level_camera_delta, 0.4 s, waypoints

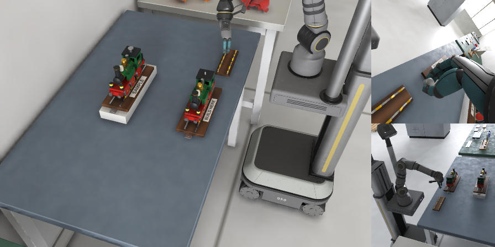R 155 923 1255, 0 100 1, -7 1 -100, 15, tips 13 24 104, 20 51 105, 5 51 105. Base. Camera 1061, -1 74 68, 100 1 0

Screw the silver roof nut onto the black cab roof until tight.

R464460378499469500487t500512496i499494498m500494498
